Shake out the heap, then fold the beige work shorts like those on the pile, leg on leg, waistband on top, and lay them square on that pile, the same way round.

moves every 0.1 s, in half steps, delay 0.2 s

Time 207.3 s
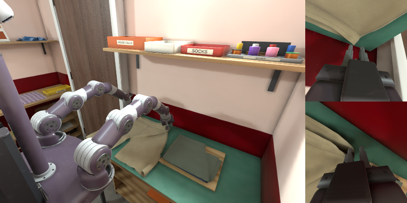C525 R535667488528586543594467506022e486579414 L462663539530585543410511541022e410577466

R502468502502502498500 L492460481496502504500
R500468500502502498506 L486458465494502505506
R494468501500502500500 L481456448491504507500
R488466501502502504506 L475456430489506509507
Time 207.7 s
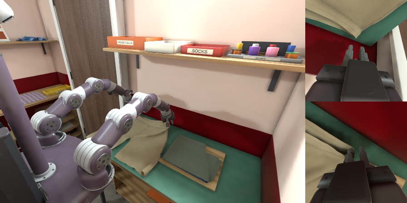C525 R536661489529586543594466505022e486576413 L462655538529586541410510542022e409571464

R476468504505506506500 L469458415485506512500
R465466510505508508507 L462462403483506514506
R451468515507510509500 L457468394481508514500
R446470518509512509506 L455476392481508514506
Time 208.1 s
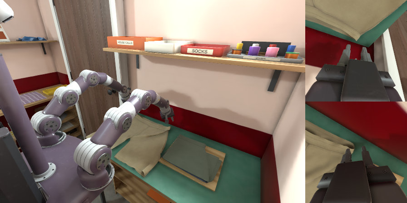C525 R533654490528585544595468502034e484571412 L457646525525591534411508545035e406557457

R442476518509514511500 L453486396483508514500
R442482518507514513506 L454494404485506514506
R446488518507512511500 L456498408485506512500
R449494515507510511507 L457500410487506511507
